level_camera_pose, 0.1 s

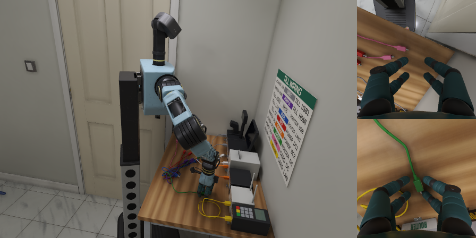R 180 783 845, 0 100 0, 45 0 89, 24, tips 19 -20 131, 19 20 131, -19 20 131, -19 -20 131. L 48 700 1414, 0 100 0, -22 0 98, 31, tips 18 23 131, 19 -24 131, -19 -23 131, -19 23 131. Base. Camera 798, 2 41 91, 100 -6 0
R545696461500600500545500589024t500500500i500500500m500500500r500500500 L512675604500600500478500598031t500500500i500500500m500500500r500500500 B500500500

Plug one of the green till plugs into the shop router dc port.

R542696463500600500545500589024 L512675603500600500478500598030t500500499m500500501
